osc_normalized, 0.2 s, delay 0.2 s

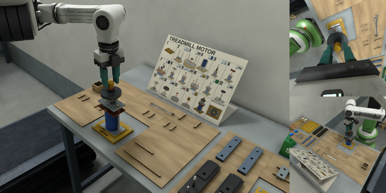R 622 3 227, 0 0 -100, 99 -17 0, 36. Base. Camera 112 -620 686, 63 56 -55, 68 -73 3

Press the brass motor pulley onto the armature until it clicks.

[-0.008, 0.000, 0.155, 0.000, 0.000, 0.000, 0.24, 0.000, 0.000, 0.000]
